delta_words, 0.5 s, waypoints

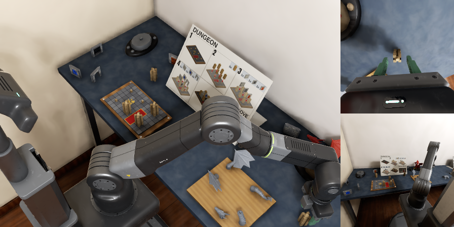R 441 1193 520, 0 100 0, 17 0 -98, 52. Base. Camera 1271, -1 79 62, 100 1 0

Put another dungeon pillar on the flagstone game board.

R down 34 away 1 cw 6 close 15 B500500500
